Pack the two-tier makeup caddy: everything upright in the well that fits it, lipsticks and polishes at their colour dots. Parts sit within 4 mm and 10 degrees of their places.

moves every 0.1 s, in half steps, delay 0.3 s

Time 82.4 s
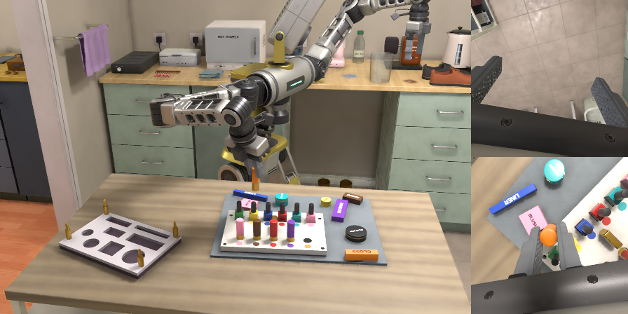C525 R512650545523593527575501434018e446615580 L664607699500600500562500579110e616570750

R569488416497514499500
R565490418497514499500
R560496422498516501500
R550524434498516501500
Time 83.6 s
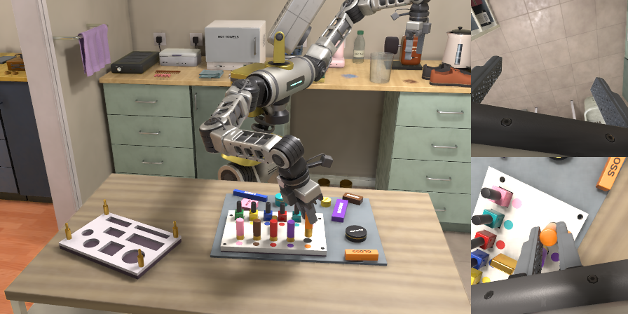C525 R542664508530593519551500414018e484624556 L664607699500600500562500579110e616570750

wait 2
R499502498
R497504499
R498508501
R498510501
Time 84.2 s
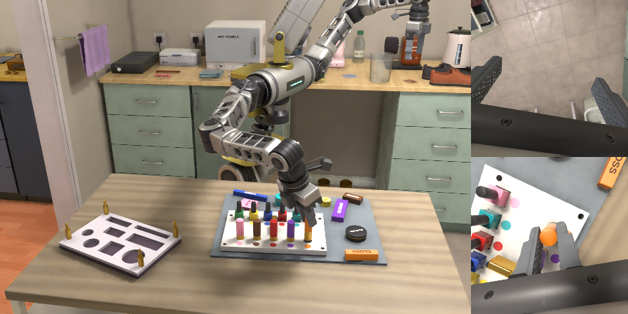C525 R542666508530594518551500414018e483625556 L664607699500600500562500579110e616570750

R500510500
R500510500
R500510500
R500508500
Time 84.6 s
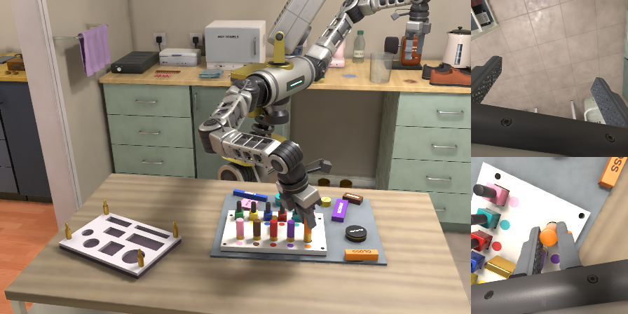C525 R541667508530594518551500414018e483625556 L664607699500600500562500579110e616570750

R500508500
R500510500
hold
hold
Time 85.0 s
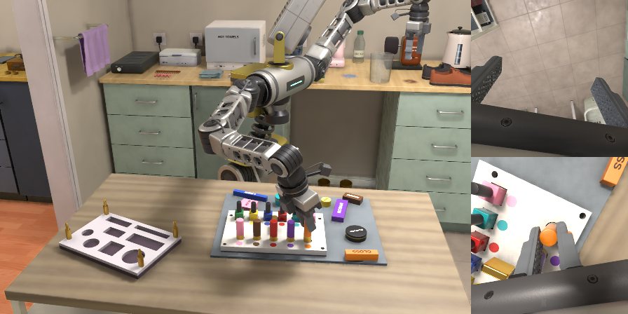C525 R541669508530594518551500414018e482625556 L664607699500600500562500579110e616570750

R500502500500500500510
R500502500500500500509
R500498500
R500484500
